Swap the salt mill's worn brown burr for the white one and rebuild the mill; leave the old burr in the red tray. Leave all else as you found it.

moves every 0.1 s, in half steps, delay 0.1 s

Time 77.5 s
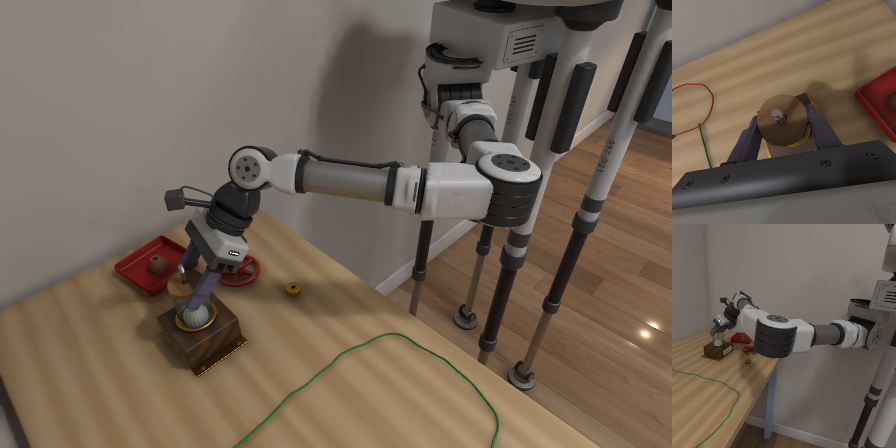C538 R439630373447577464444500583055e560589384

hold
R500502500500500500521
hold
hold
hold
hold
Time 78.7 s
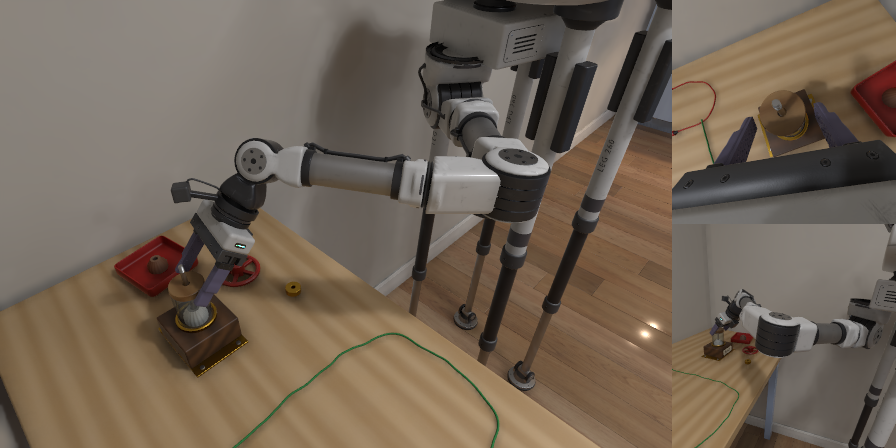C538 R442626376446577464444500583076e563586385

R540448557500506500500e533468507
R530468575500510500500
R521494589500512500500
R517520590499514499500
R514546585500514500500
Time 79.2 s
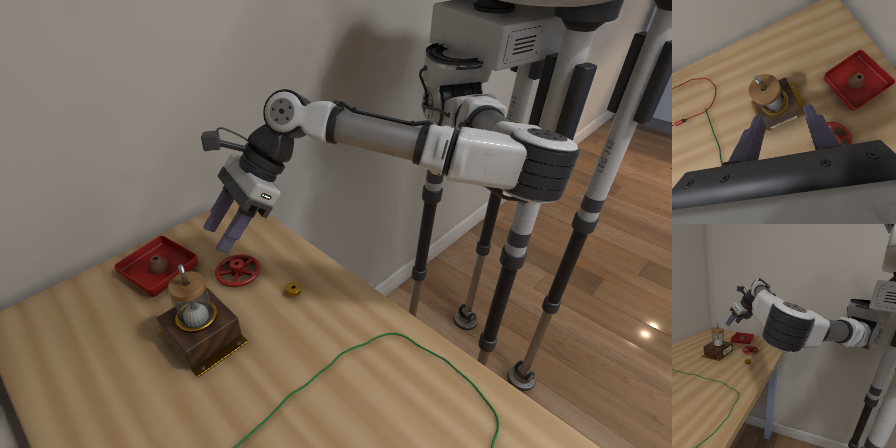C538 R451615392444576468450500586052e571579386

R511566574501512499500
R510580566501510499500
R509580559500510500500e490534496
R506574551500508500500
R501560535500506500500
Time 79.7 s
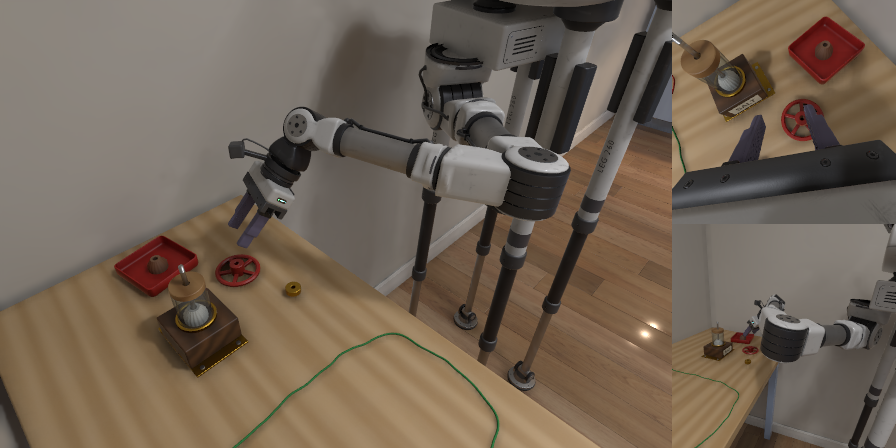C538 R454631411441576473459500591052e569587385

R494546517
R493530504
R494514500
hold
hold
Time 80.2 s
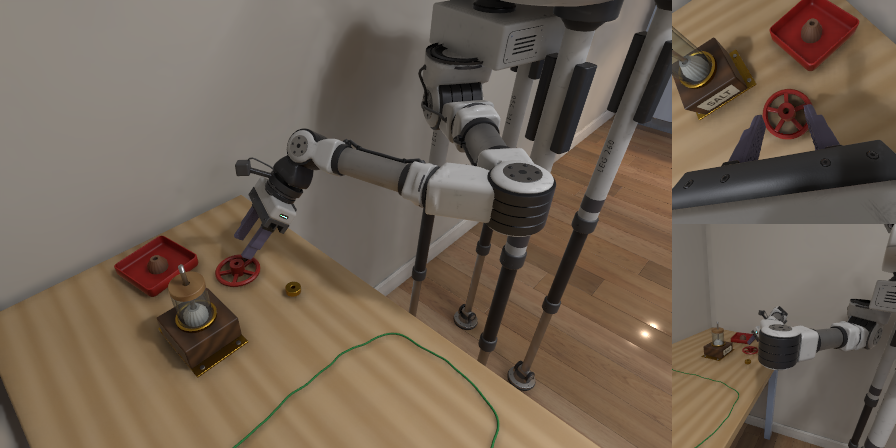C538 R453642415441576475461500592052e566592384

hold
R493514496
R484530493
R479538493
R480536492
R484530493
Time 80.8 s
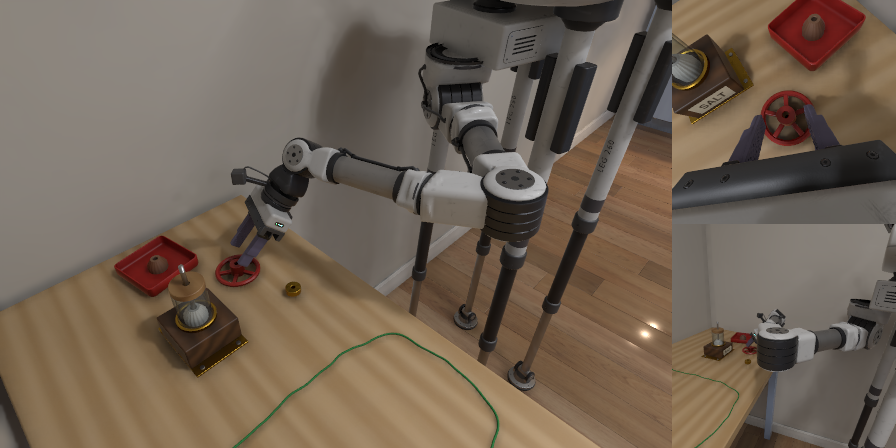C538 R451646414441577475461500592052e564595384

R489522494
R493512499
R497504500
hold
R500500500500502500465
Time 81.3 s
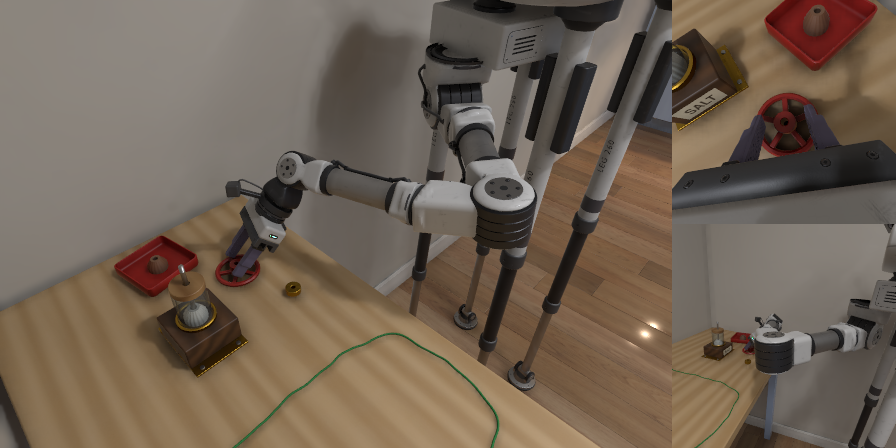C538 R448651413441576475461500592052e562598384

R500500500
hold
hold
hold
hold
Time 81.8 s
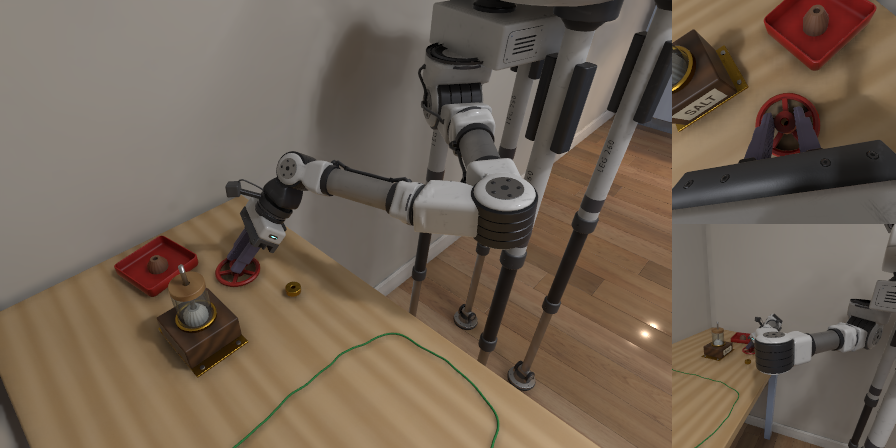C538 R448651413440576475462500593027e562598384

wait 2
R500476500
R501448499
R499420493500498500500
R497404486
R493396473500496500500
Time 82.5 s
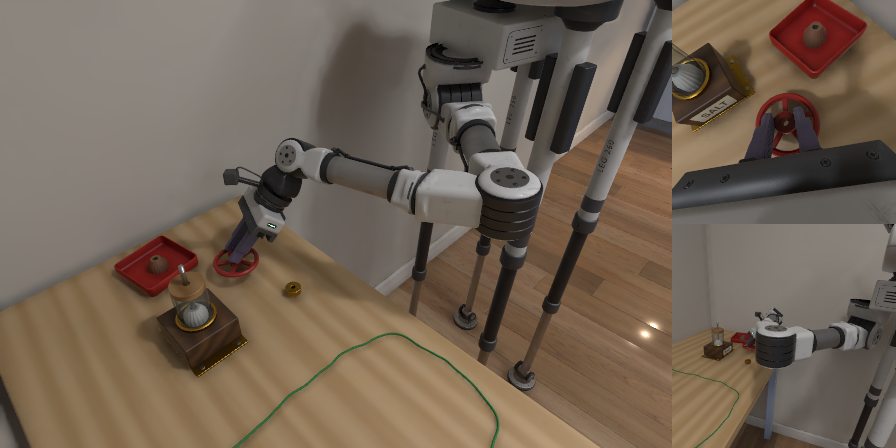C538 R448642413441577475462500592027e562593384

R493396462500494500500
R489402449500492500500
R486408441500492500500
R483414432500490500500
R482422422499490501500
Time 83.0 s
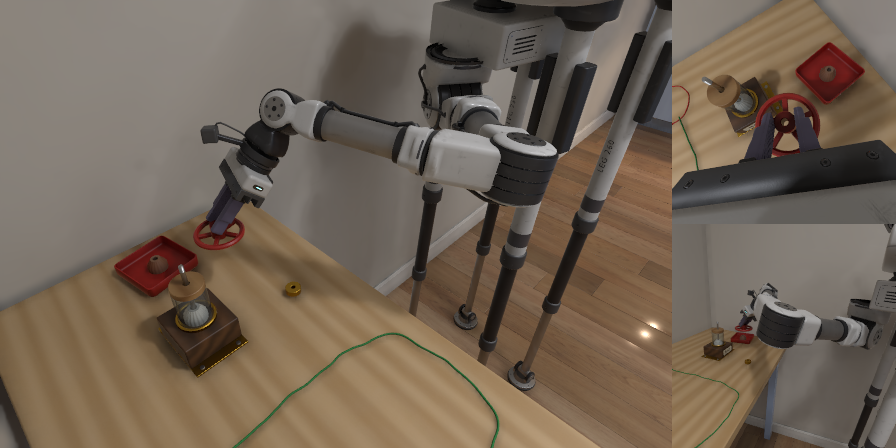C538 R446617402442577472457500590027e564580386

R480444410499488501500e493478504
R479464402499486501500e489484503
R480484412500488500500e484494501
R483496429500490500500e486502500
R489512455499492501500
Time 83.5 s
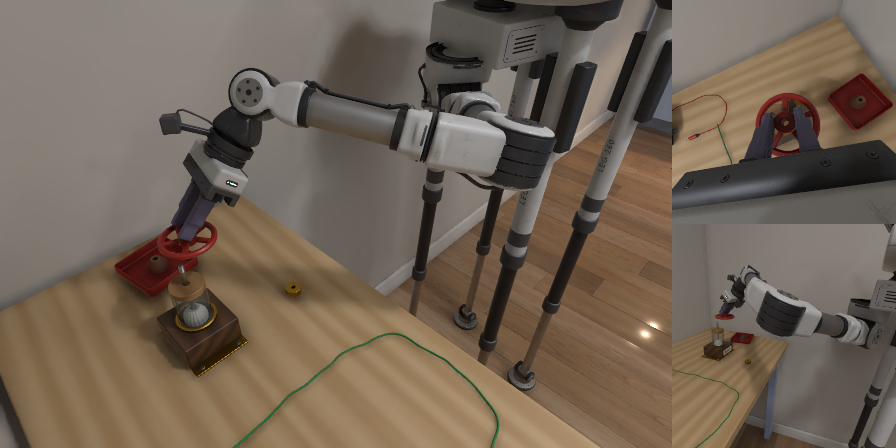C538 R441604380445577467448500585027e561575386

R496522476
R500518492
hold
hold
R500506500
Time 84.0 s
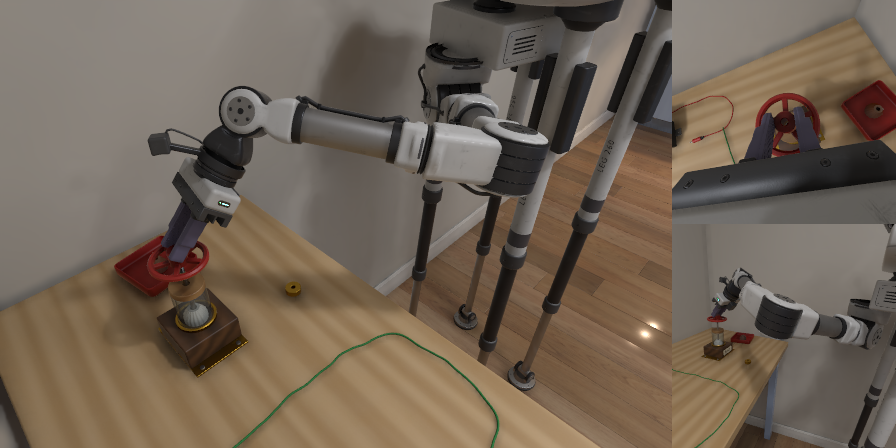C538 R439607373446576464445500583027e560577386

R499514501
R499520501
R501518501
hold
R500504500
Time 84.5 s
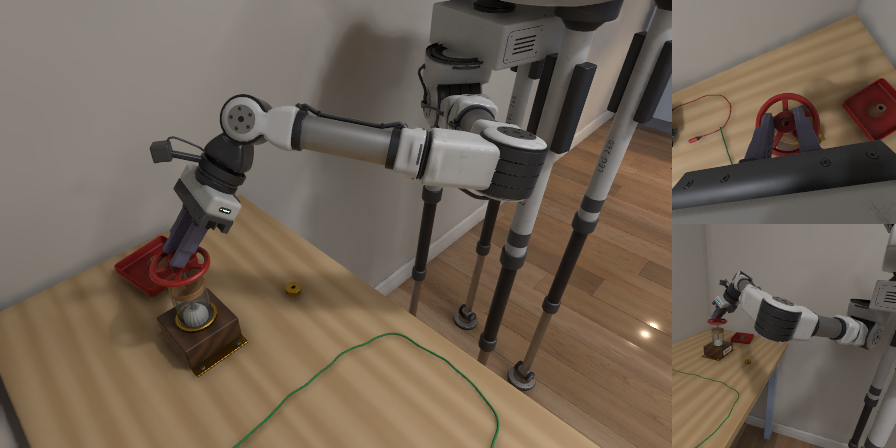C538 R439610373446576464445500583027e560579386

hold
hold
R500518500
R500534500
R500538500
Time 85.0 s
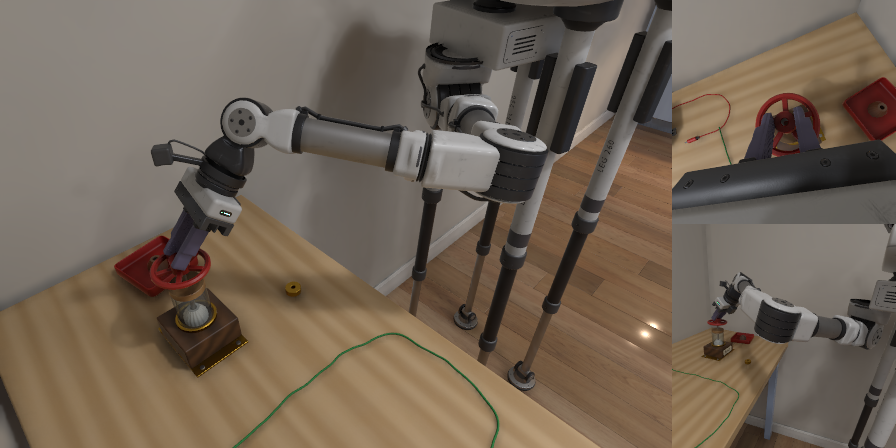C538 R439612373446576464445500583027e560580386

R500528500
R501516501
hold
hold
hold
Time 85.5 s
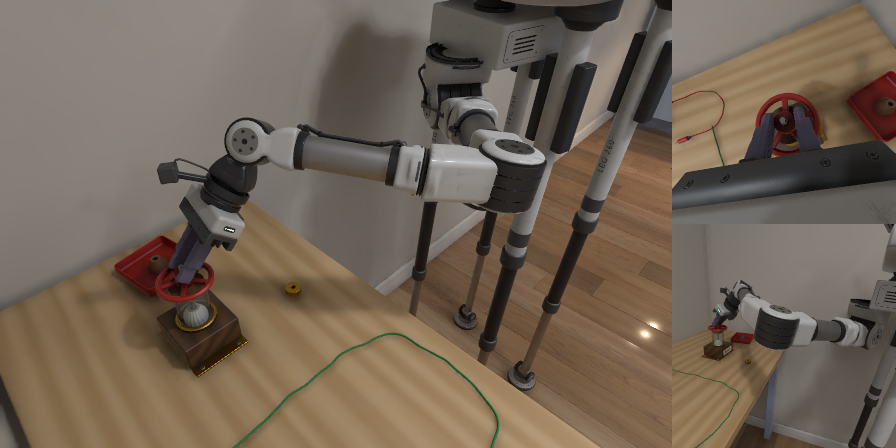C538 R439618373446576464445500583027e560583385

R500500500501500499521
hold
R500500500500500500500
hold
hold
hold
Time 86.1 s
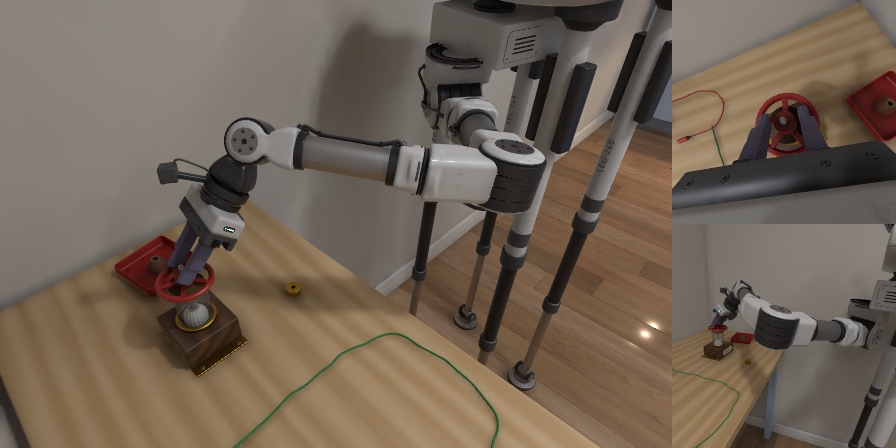C538 R439618374446577464445500583044e560583385

hold
hold
R506492503507492501500
R514476508518478504500e504486501
R525462514530462507500e506478503
R534456520538448510500e506480503
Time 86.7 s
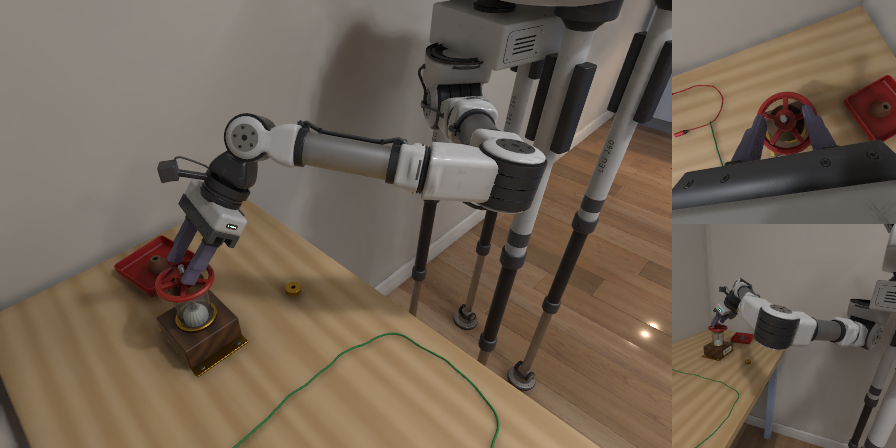C538 R440616374448578465439494579048e560582385

R538472524545436511504e507492501
R538496527551428511500e506502500
R540518528551422511500e504510499
R542530528550418510500e506518497
R544536527548414508500e508520497
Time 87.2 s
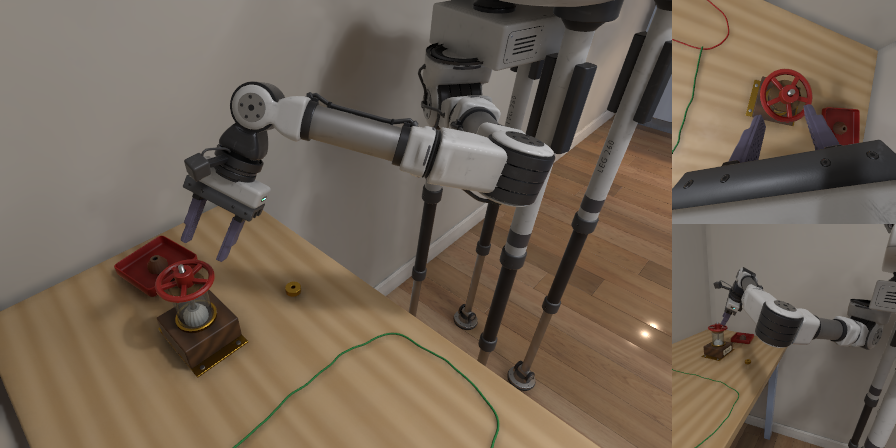C538 R450612380458586472410465526052e562581385

R544538527547412507500e507518499
R544538527544410504500
R542536528542408503500
R542536528538406501500e504516499
R542536528535406499500e510512499
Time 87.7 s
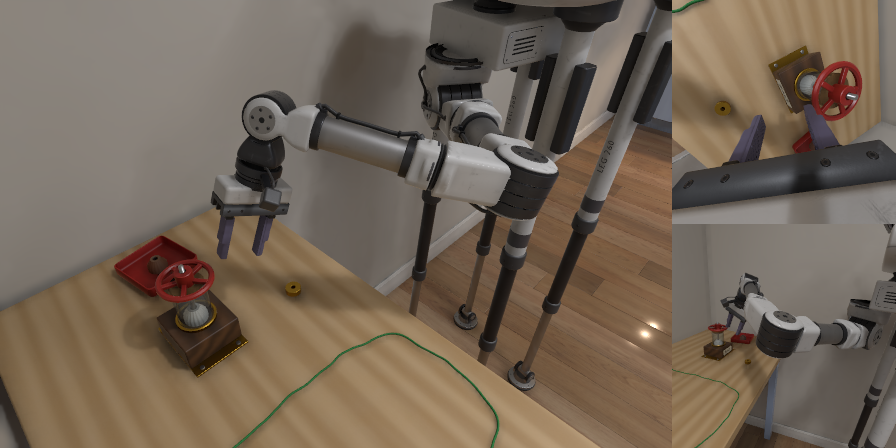C538 R461621388472594481426466442052e565586385

R542536528531404497500e510516499
R544536527530404496500e506516500
R544536527527404493500e508512500
R542536528525402491500e508514500
R535542524521408490500e503516500
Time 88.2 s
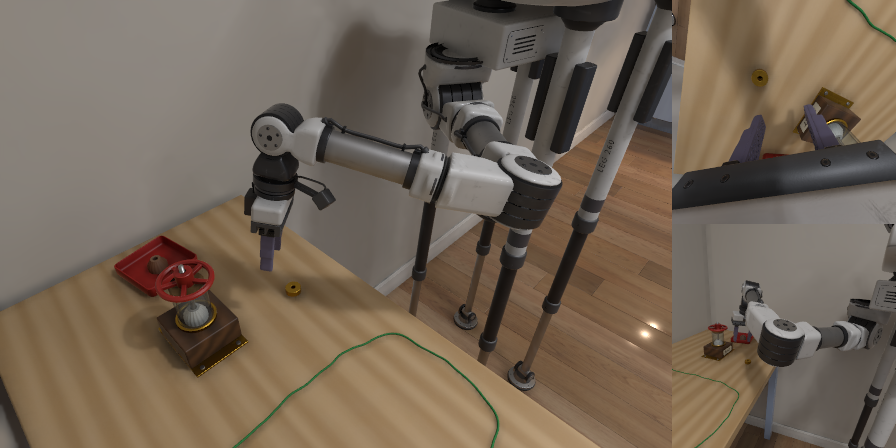C538 R472631395487599491498490400052e567590385

R525550517516418490500e500518500
R516550510510434490500
R508544506507452493500
R501528501504472496500
R500514500501488499500
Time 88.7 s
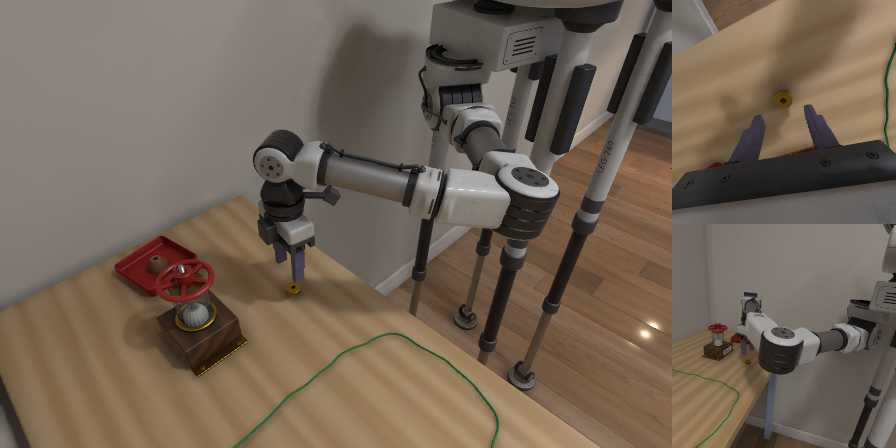C538 R478642399499600499560500420052e567595384

hold
R500500500500500500500
hold
R500508500
R500526500
R500540500
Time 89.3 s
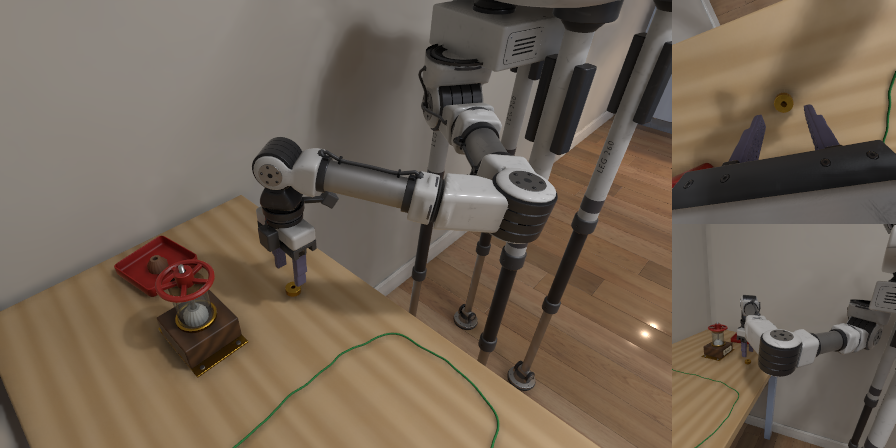C538 R478645399500600500564500423052e567596384

R500546500
R500542500
R500532500e501512501
R500520500e506504500
R501508499
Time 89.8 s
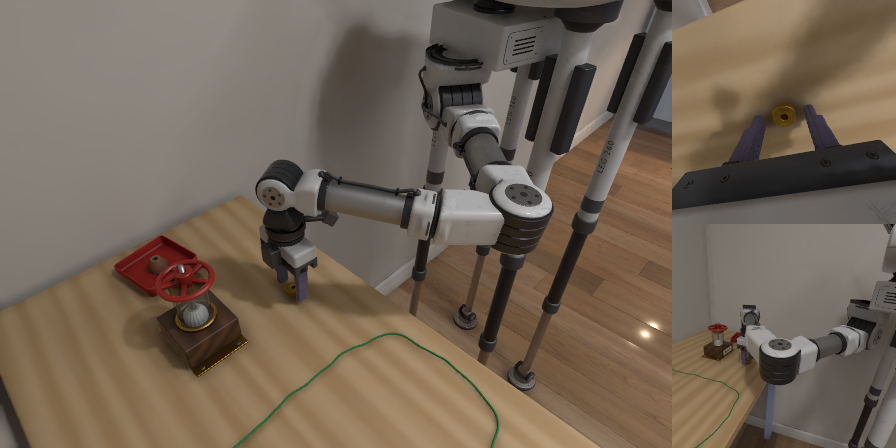C538 R478655399500600500564500423052e568601385

hold
hold
R500500500500500500466
hold
hold
hold
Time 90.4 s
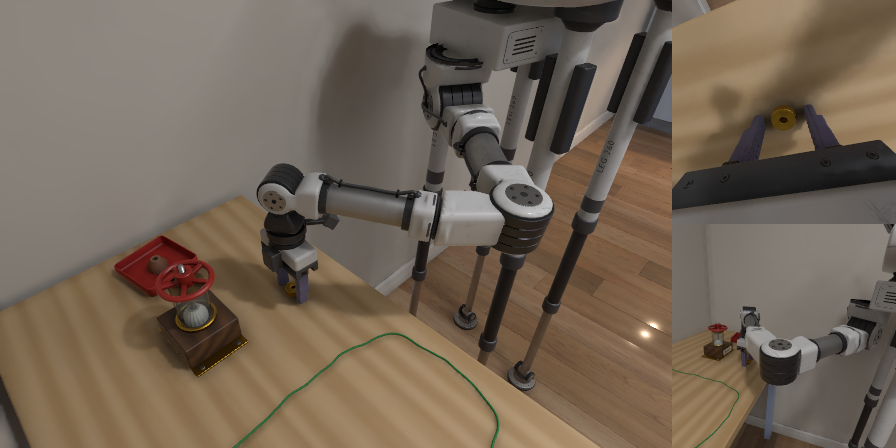C538 R479656399500600500564500423052e568601385

hold
hold
hold
hold
R500482500500482500500
R499462499500462500500
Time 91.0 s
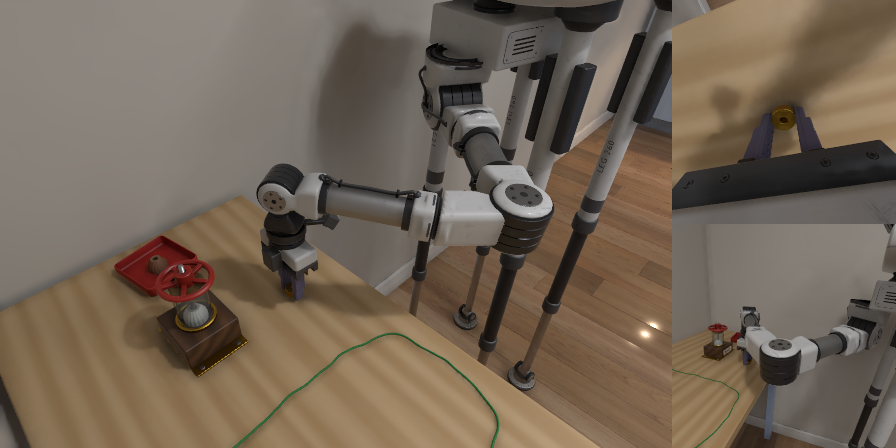C538 R479656399500600500564500423029e568602385

R487440493500446500500
R477426486500436500500e475458497
R460412475500430500500
R449402466500424500500
R439400462500420500500e441428506
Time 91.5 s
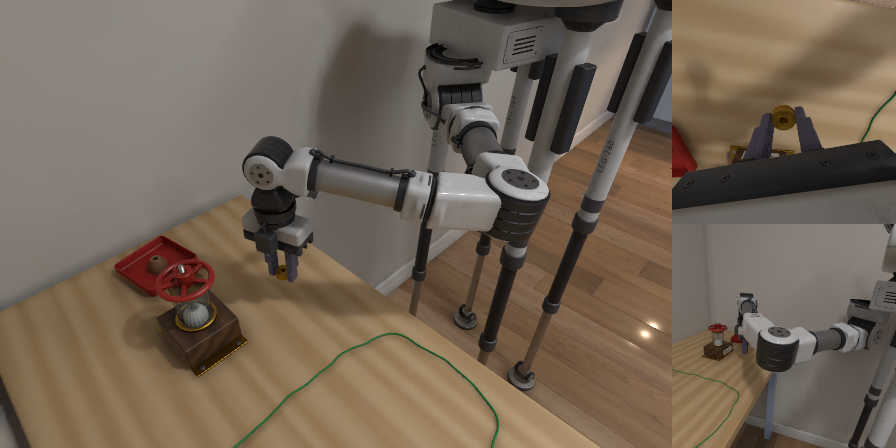C538 R474640396500600500592500461029e563594384

R436404459499418501500e443402514
R435412458499412501500e439414518
R432424455499404501500e431442521
R429440455499400501500e428456524
R432456455499402501500e426466526
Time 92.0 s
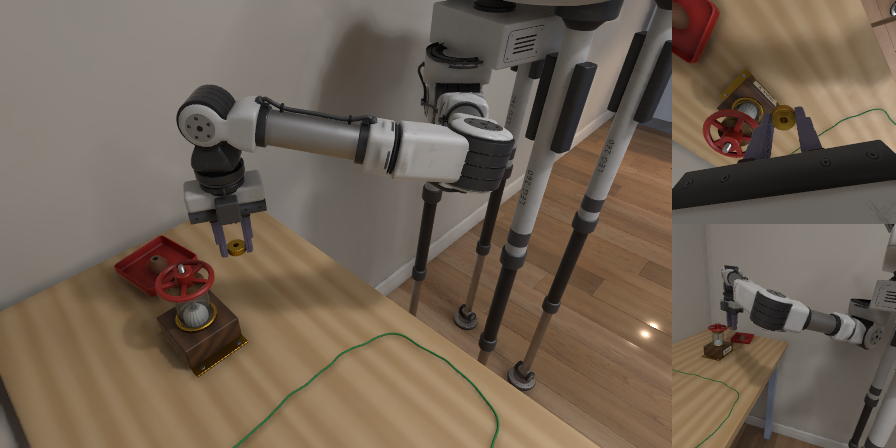C538 R458616385500600500593500537029e546575388

R439468459499410501500e432478526
R446480463499418501500e439488524
R459492473499430501500e451496518
R472504480499442501500e467498513
R487514490500456500500
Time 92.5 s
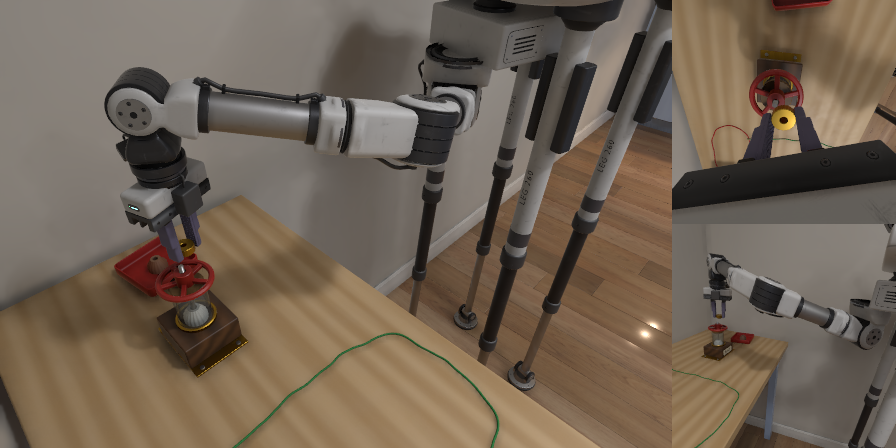C538 R443609376500600501541500591029e529569394

R496518496500468500500
R500514500500482500500
hold
hold
hold
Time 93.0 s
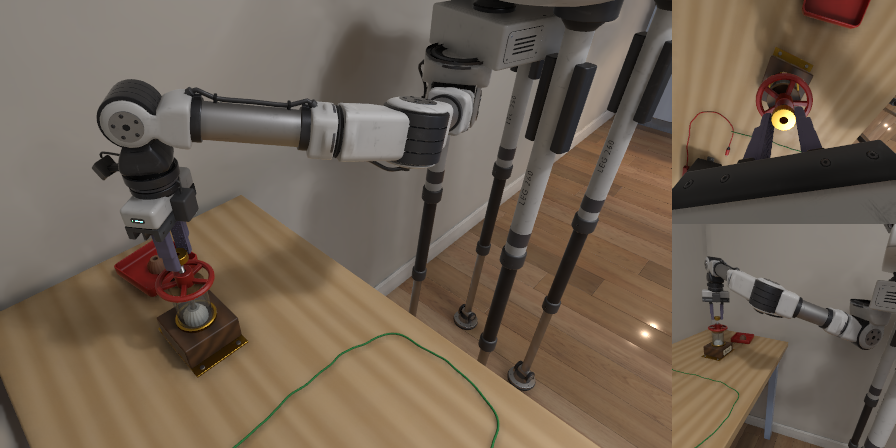C538 R441612374500600500517500599029e528570395

R500508500
R500516500
R500520500
R500516500
R500510500
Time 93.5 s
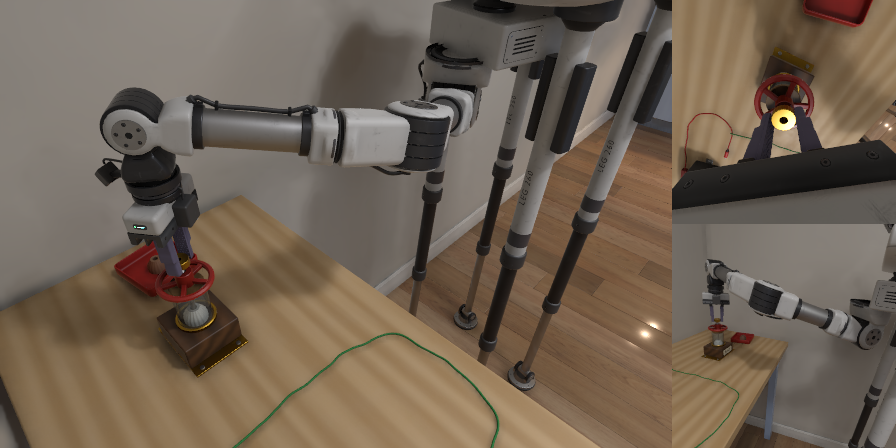C538 R441615374500600500517500599029e528572394

hold
hold
R500502500500544500500e500498500
R500502500500590500500
R500500500500612500500
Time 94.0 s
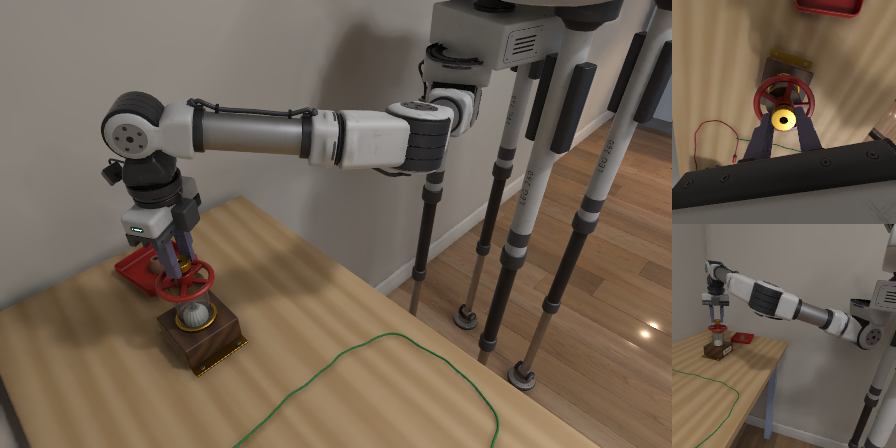C538 R441615374500600500536500593029e528572394

R500500500500614500500e501508499
R501500501500614500500
R501500501500614500500
R501500501500616500500e501506499
R501500501500616500500
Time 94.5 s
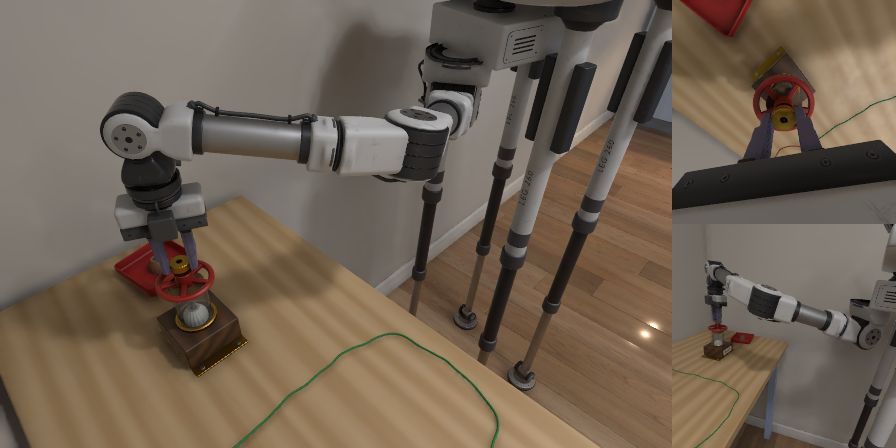C538 R441615374500600500598500519029e528575393

R503500503500614500500e501502499
R503500503500614500500
R504500501499614499500
R504500501500614497500e503504500
R503500500500614497500
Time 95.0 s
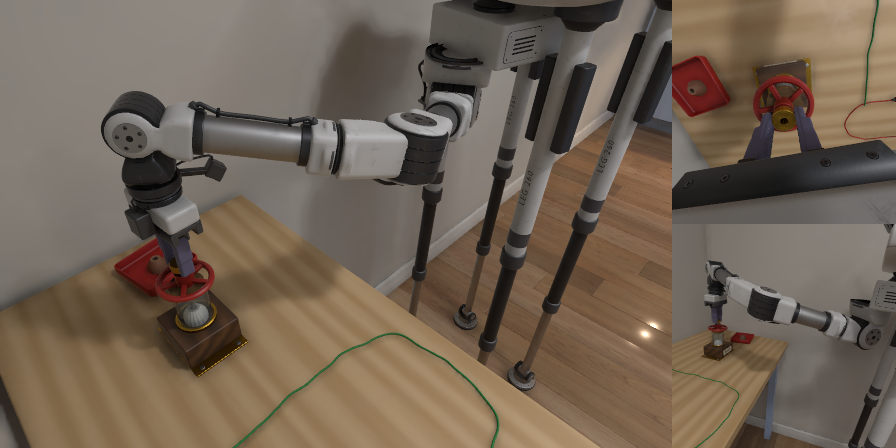C538 R441615374499600500567500426028e527576393

R503500500500614497500
R503500500500614497500e500506500
R503500500500614497500
R504500499499614499500e499500499
R504500499499614499500
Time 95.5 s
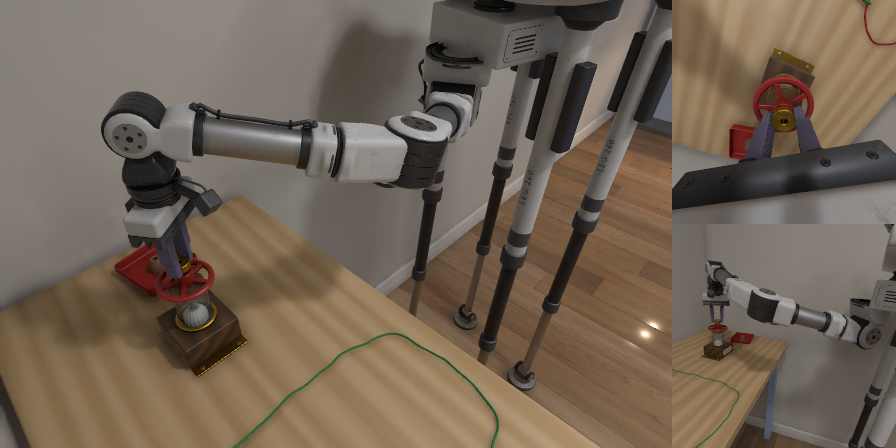C538 R441616374499600500473500404027e527577393

R504500499499614499500e500496500
R503500500499614499500
R503500500499614499500
R503500500499614499500e500500500
R504498499499614499500
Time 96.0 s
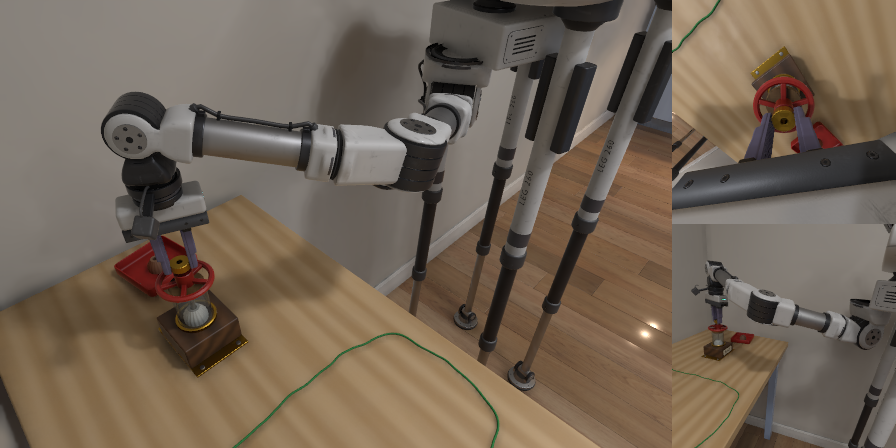C538 R441616375499600501404500472027e527578393

R504498499499614499500
R504498499499614499500e499504499
R503498500499616499500
R503498500499616499500e500500500
R503498500499606499500
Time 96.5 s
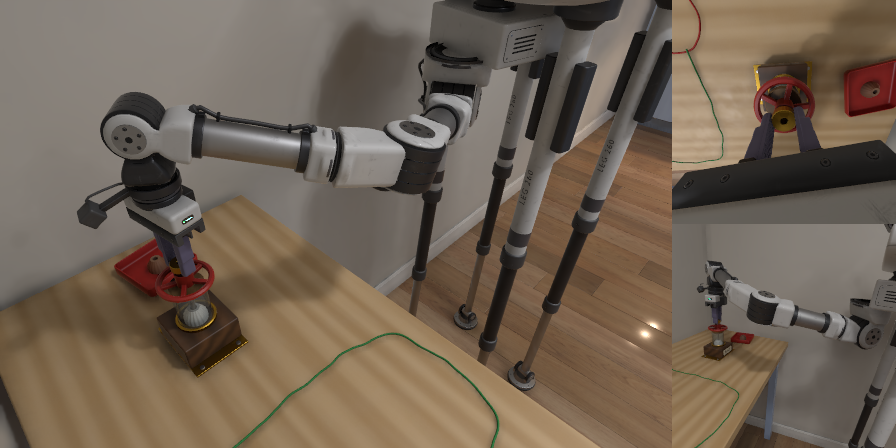C538 R441616375500600501426499568027e527579393

R504498499499568499500
R504498499499528499500
hold
hold
R500498500500500500500
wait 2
